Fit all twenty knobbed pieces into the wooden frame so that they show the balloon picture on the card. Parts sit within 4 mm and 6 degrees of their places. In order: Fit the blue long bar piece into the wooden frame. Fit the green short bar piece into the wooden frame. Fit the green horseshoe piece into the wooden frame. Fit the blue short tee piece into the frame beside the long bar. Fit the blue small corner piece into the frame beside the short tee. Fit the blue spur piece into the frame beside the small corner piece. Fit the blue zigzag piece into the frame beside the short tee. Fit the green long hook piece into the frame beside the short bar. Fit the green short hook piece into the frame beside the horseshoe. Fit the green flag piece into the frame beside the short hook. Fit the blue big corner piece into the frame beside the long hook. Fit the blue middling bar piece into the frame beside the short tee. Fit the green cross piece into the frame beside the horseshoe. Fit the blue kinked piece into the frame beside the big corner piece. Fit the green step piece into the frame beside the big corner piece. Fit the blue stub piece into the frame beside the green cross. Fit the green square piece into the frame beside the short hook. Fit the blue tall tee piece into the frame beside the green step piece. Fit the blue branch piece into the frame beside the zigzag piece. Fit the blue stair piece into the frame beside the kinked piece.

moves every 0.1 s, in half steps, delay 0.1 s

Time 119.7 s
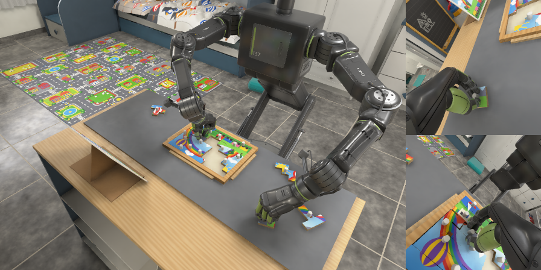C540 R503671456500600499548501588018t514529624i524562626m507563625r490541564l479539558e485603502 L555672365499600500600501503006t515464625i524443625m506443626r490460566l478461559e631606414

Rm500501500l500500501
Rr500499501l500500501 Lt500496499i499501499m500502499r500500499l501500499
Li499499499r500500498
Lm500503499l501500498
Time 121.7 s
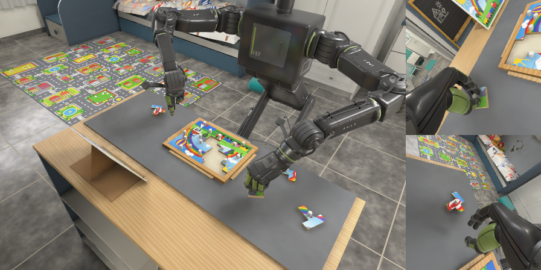C540 R471663487500600499486501599023t515528624i524565625m507565625r490540566l479539559e466588528 L545660385499600500595501530005t515464624i524444625m506444626r490460564l479461557e638595414

R434504565500464500500 L457496593502462502500e471498495
R436510563500464500500e483490566 L456496597502460500500e453506491
R453510549502472502500 L454496597500460500500e435510491
R471506531502482502500e493496531 L454496597500460502500e419506496
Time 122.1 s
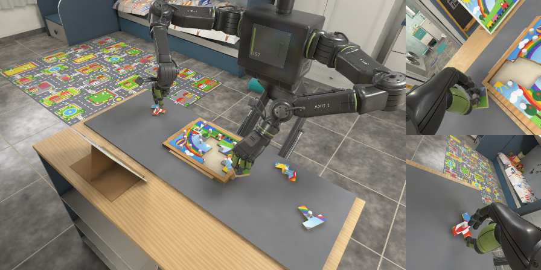C540 R457665501501600499460501592022t515528624i524566625m507565625r490540566l479539559e461586544 L536660406500600501583500556005t515464624i524444625m506444626r490460564l479461557e632593413

R487504513500492500500 L454498597500458502500
L458500597502458500500
R500496500 L456494597500460500500e381508516
L458502597500460500500e374506527
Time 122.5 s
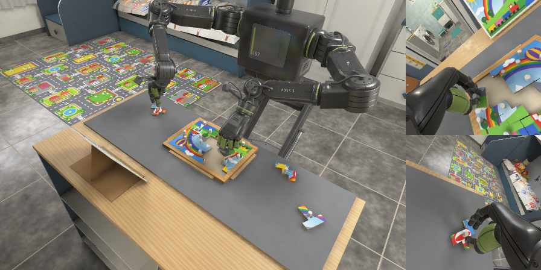C540 R454666504501600499455501589022t515528624i524566625m507565625r490540566l479539559e460585548 L525660428499600501562500579005t515464624i524444625m506444626r490460564l479461557e612596413

L457506593500462500500e377508539
L461510588502464500500e386512548
L473508567502472500500e418510541
L484506540500482500500
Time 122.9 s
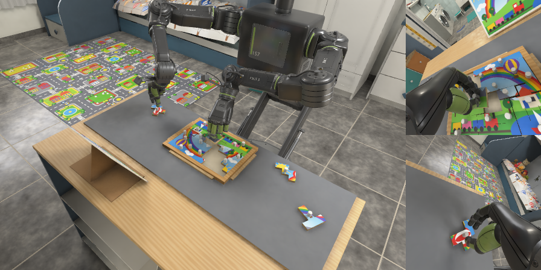C540 R454666504500600499455501589022t515528624i524566625m507565625r490540566l479539559e460585548 L516662448499600501538500593005t515464624i524444625m506444626r490460564l479461557e585598421

L496504517
hold
hold
hold
